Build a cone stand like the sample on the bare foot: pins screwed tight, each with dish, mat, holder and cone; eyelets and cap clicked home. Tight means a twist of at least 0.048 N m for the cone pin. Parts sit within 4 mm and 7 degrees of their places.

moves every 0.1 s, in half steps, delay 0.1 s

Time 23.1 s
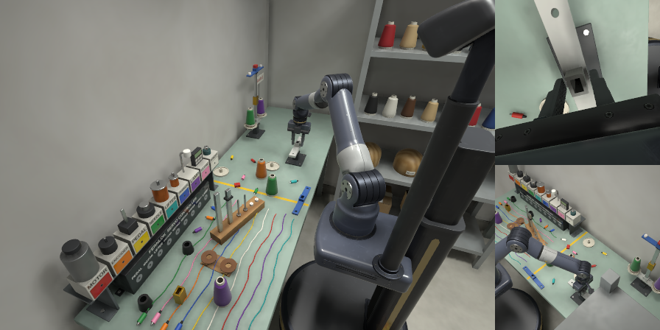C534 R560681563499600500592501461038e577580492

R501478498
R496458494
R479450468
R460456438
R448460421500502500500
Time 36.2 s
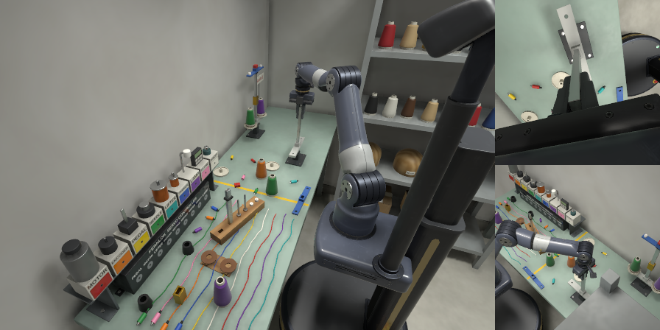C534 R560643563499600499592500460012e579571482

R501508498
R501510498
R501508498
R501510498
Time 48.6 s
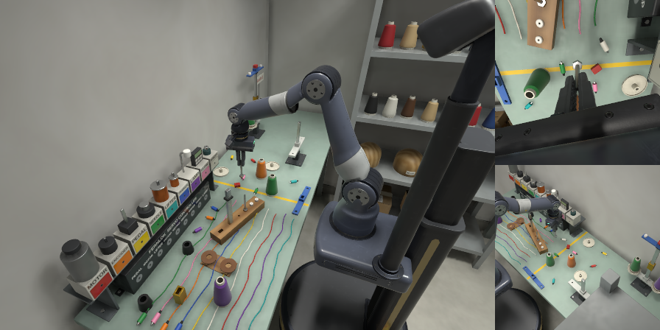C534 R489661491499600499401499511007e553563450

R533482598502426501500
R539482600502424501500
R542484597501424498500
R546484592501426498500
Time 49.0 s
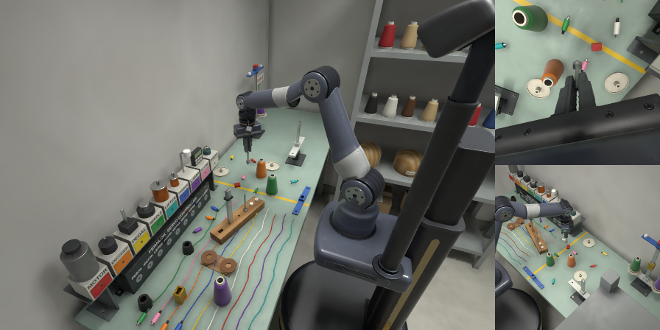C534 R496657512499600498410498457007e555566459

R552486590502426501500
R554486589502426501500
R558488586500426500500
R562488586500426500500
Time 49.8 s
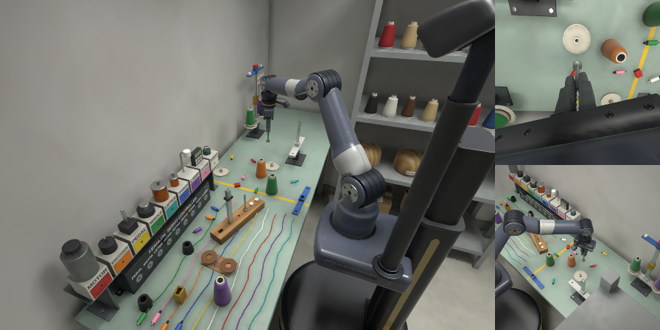C534 R524652553499600499507499400007e563575481

R580496567501426498500
R585500567500424500500
R585502561500426500500
R587504557502426501500
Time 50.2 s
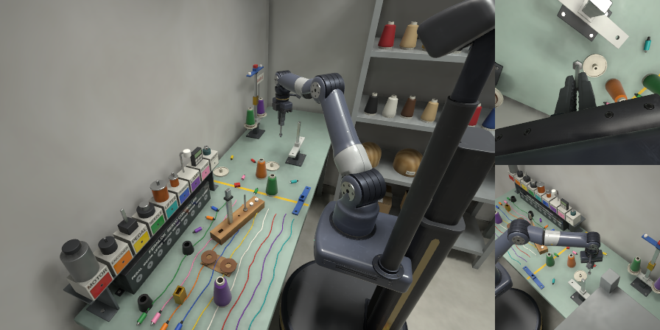C534 R540652566500600499553499415007e568579488

R589510552502426501500
R591516548500426500500
R586526539501430498500
R572534529501438498500
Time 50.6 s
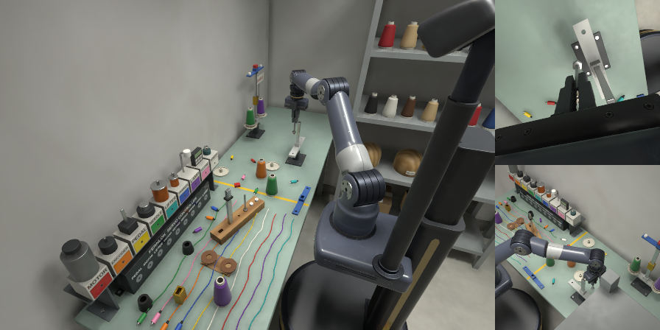C534 R559655577500600499590500456007e576585495

R547536517500454500500
R521530506502470501500
R506516500502484501500
hold
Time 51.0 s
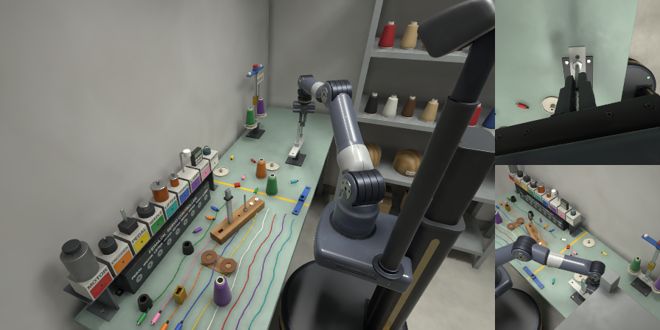C534 R568663581500600500599500485007e581588499

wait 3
R500498496
R498498495
hold
hold
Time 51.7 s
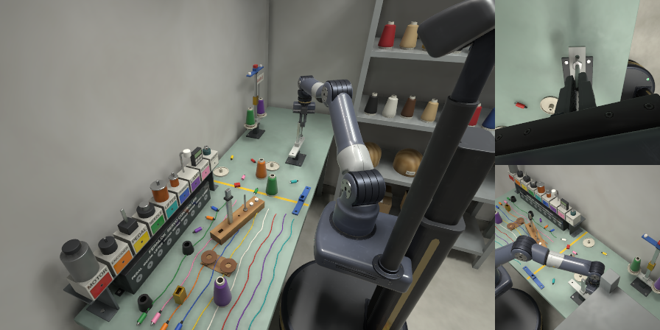C534 R567663581500600500599500486007e581588499

hold
R503498499
R505500504
R506502507
R506502507
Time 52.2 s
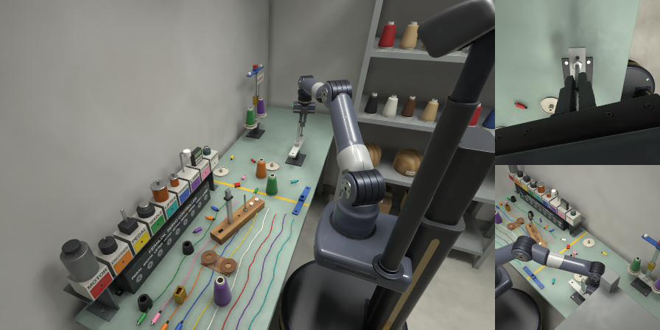C534 R568663581500600500599500486007e581588499

R504502506
R503504503
R503508499
R501508498
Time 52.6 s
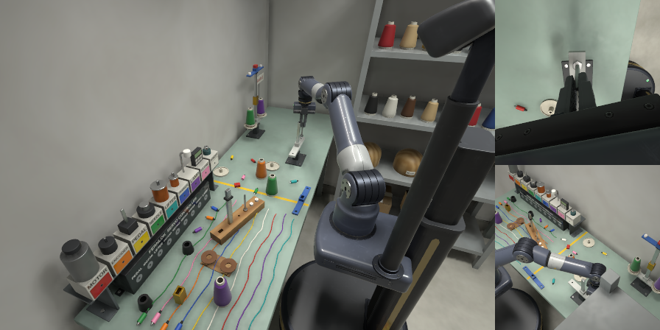C534 R569664583500600500599500486007e581590501

R501508498
R499508497
R501510498
R499510497
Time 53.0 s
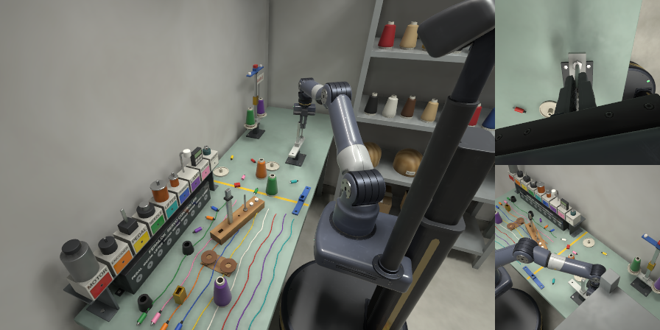C534 R569666583500600500599500486007e581591501

R501498498
hold
hold
hold
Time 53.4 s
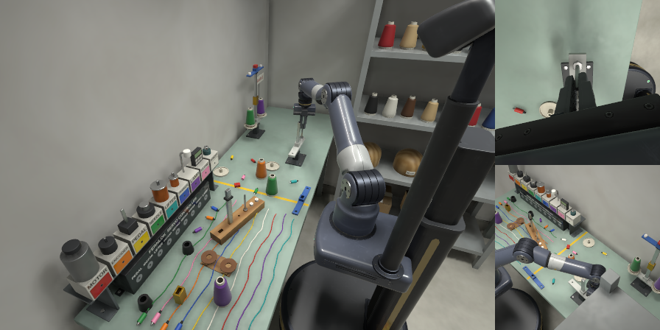C534 R569666583500600500599500486007e581591501

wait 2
R500498496498508499500
R500498496498550499500
R499498497500594500500
R499498497500614500500
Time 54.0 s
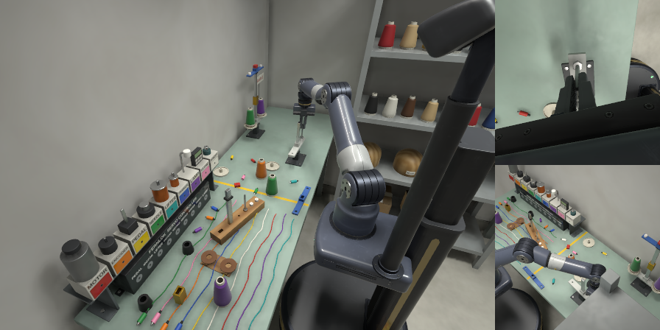C534 R569666583500600500596500471007e581591501

R500498496500614500500
R500498496500618500500
R499498497502618501500
R499498497502620501500
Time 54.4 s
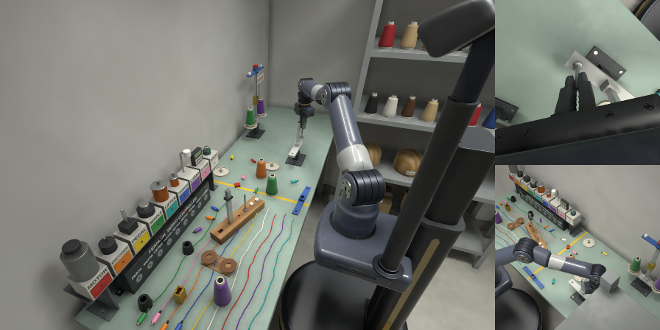C534 R569666583500600500529500404007e581591501

R501498498500620500500
R501500498500618500500
R501500498502618501500
R501498498502618501500
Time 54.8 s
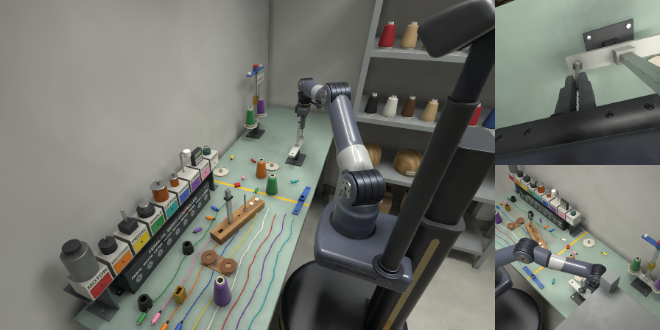C534 R569666583500600499453500412007e581591501

R501498498502620501500
R501500498502620501500
R499500497502620501500
R499500497501618498500
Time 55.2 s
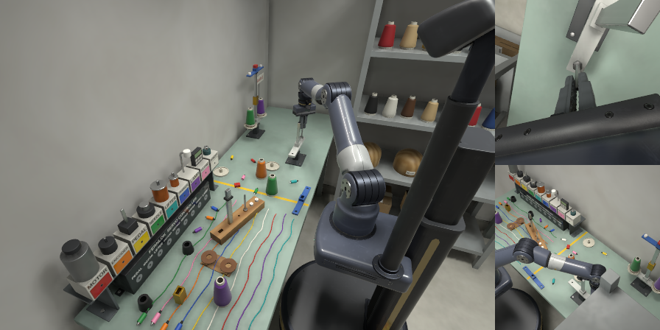C534 R569666583500600499402500481007e581591501

R499500497501618498500
R501500498502618501500
R501500498502618501500
R501500498501616498500
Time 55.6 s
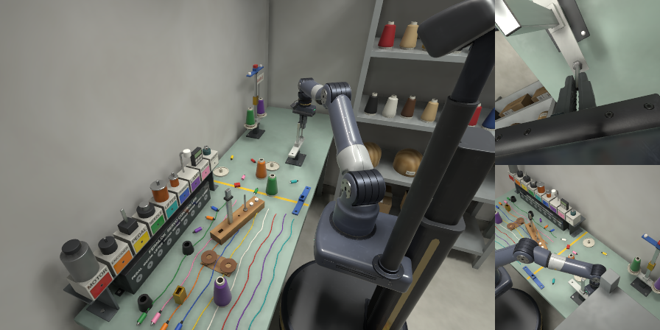C534 R569666583499600499424500564007e581591501

R499500497501618498500
R499500497503620499500
R501500498503618499500
R501500498500618500500
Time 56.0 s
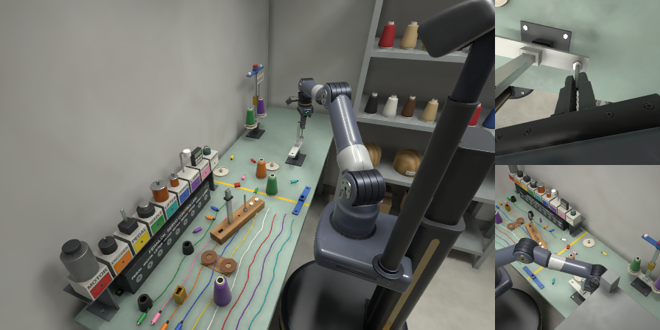C534 R569666583500600500501500600007e581591501

R501500498500618500500
R499498497501618498500
R499498497501610498500
R499498497500568500500
